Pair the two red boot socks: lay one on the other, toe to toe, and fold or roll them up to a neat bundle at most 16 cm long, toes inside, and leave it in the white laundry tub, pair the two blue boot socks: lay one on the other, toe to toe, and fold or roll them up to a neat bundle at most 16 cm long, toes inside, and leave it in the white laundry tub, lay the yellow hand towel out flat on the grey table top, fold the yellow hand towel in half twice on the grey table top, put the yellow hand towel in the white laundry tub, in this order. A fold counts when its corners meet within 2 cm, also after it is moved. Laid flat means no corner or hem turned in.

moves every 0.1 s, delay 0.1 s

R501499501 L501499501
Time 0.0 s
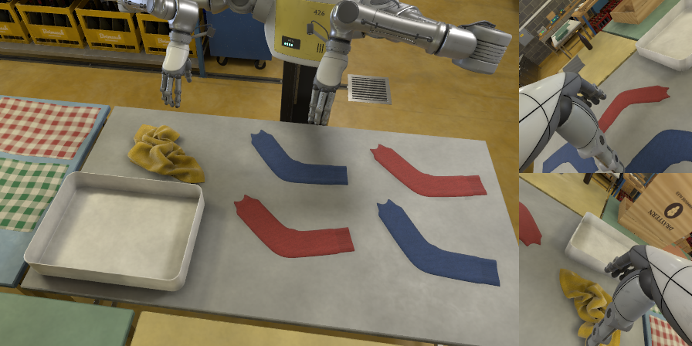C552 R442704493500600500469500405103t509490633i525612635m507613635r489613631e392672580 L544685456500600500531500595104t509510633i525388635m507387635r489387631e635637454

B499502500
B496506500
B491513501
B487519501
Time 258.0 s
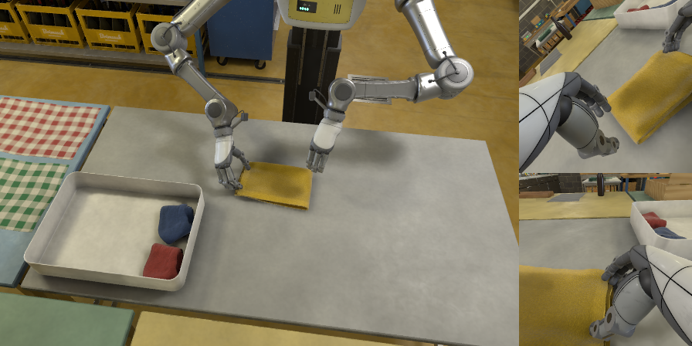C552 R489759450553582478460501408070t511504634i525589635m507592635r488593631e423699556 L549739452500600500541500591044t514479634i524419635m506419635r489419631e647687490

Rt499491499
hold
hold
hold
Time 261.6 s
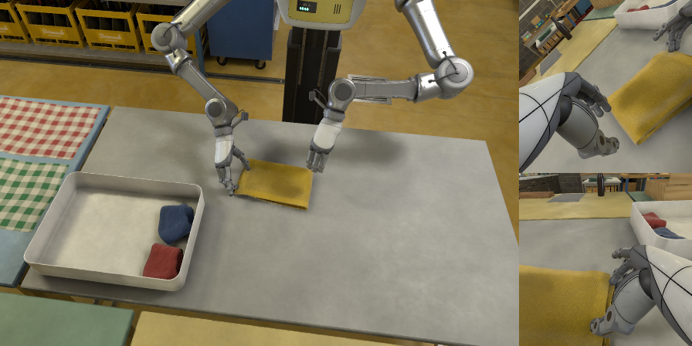C552 R490759451553582478460501408091t512509634i527643617m507592635r488593631e423700557 L549739452500600500541500591044t514479634i524419635m506419635r489419631e648687490

hold
Rt498487499
Rt498487498
hold
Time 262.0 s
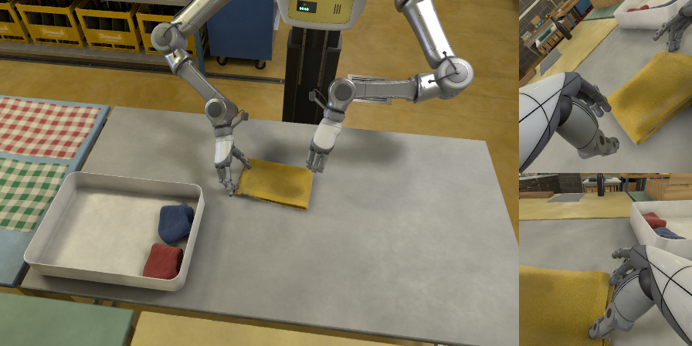C552 R489759450553582478460501408100t510500635i527643617m507591635r488593631e423700557 L549739452500600500541500591044t514479634i524419635m506419635r489419631e647687490

hold
hold
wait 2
R500493502e497492495
R499486502e494487495
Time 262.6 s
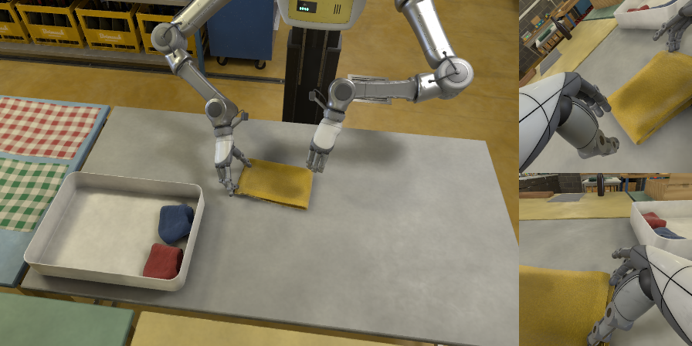C552 R490759451553582478460501408103t509494634i527643617m507591635r488593631e423700557 L549739452500600500541500591044t514479634i524419635m506419635r489419631e647687490

R499482501e493487495
R500483502e494489496
R499488501e497493497
Re500497498
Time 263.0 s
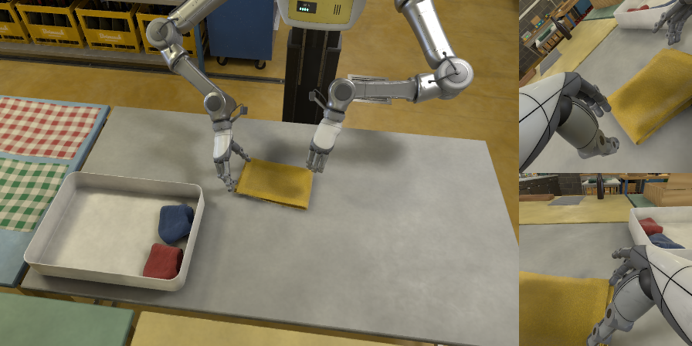C552 R489752451553582477460501408103t509491633i527643617m507592635r488593631e420695556 L548739452500600500541500591044t514479634i524419635m506419635r489419631e648687490

hold
R501499501
R501498502501499501500t500502500i498479513m500499500r500498500
R500493507502496507500t501506500i497460518m500495500r500495500
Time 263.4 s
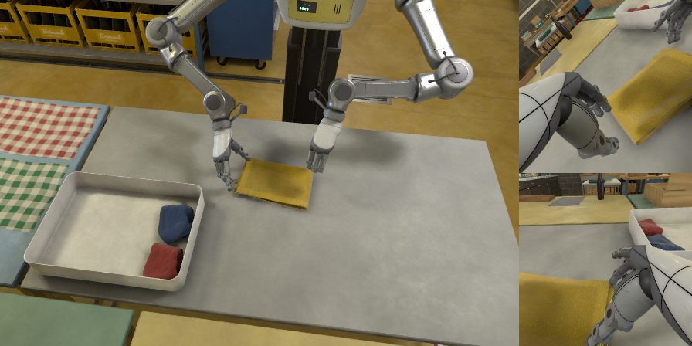C552 R489752451553582478460501408103t509491633i527642618m507592635r488593631e420694556 L548739452500600500541500591044t514479634i524419635m506419635r489419631e648687490

R499487514503492514500t501509500i498461514r500495500
R499482519504489520500t502510500i499474505r500496500
R498480522506488523500t502510500i500486501
R498479523506487524500t502510500i500489500
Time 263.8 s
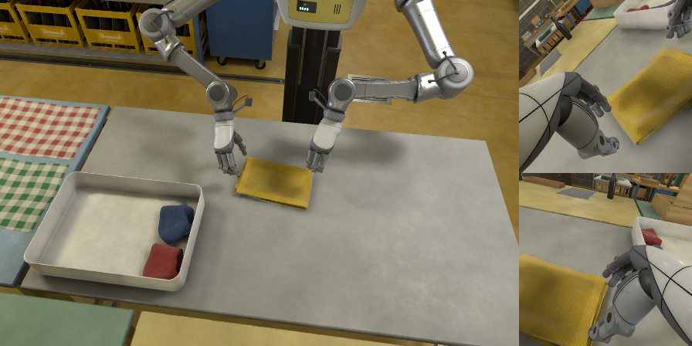C552 R487747457536593487472497404073t511502634i525597635m507587635r488588631e417685552 L548739452500600500541500591044t514479634i524419635m506419635r489419631e648687490

R498480523506486524500t502510500i500495500
R498483521506488521500t501505500i500495500
R499486517505491517500t500501500i500499500
R500492510503495510500t500505500i500496500m500498500e502485488
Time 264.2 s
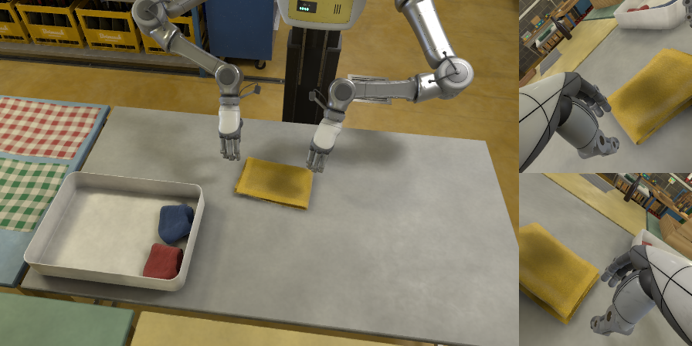C552 R484740467503600499491499400059t512512634i525588635m507587635r488587631e415670545 L549739452500600500541500591044t514479634i524419635m506419635r489419631e647687490

R501497504502498504500t500502500i500499500m500499500e501492493
R501499501t500504500i500498500
Rt500500501i500501500
hold
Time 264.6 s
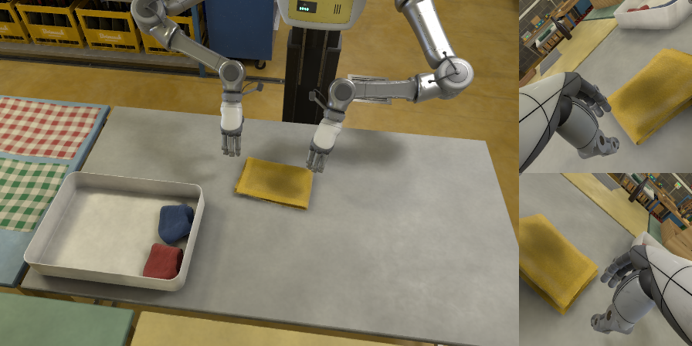C552 R484739468500600500493500400054t513516634i525586635m507586635r488587631e415668544 L548739452500600500541500591044t514479634i524419635m506419635r489419631e647687490

Rt500499500
R502500498t500497499i500503500m500504500r500503500
R504501493501501500500t499493499i500506500m500507500r500507500
R507503487502503500500t499491500i500509500m500510500r500510500
R509506482502504500500t498490500i500510500m500510500r500511500
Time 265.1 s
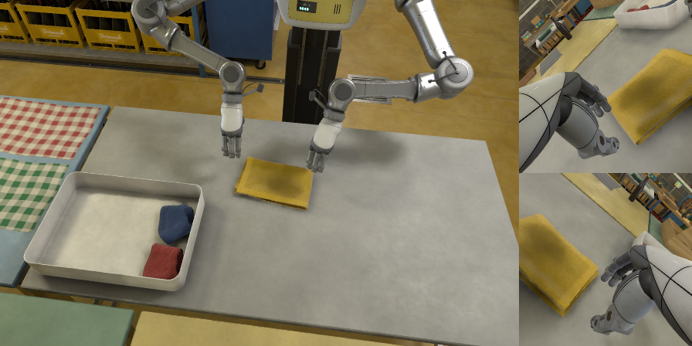C552 R485739467500600501492501400062t512512634i525590635m507590635r488590631e416668542 L548739452500600500541500591044t514479634i524419635m506419635r489419631e648687490

R510507480502504499500t498490500i500511500m500511500r500510500
R510506479502504499500t498489500i500511500m500511500r500510500
R510506479503504500500t498489500i500510500m500511500r500509500
R510506479503505500500t499492499i500504500m500509500r500508500
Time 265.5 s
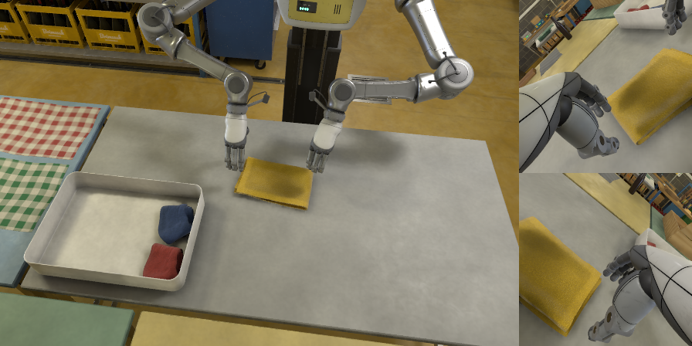C552 R489743458501600505486505401090t510498634i525605636m507604635r488604631e422671535 L549739451500600500541500591044t514479634i524419635m506419635r489419631e647687490

R510506479502505500500i500504499m500505500r500506500
R510507479502504500500e519504479
R510508481502504500500t500499500
R509510484502504500500
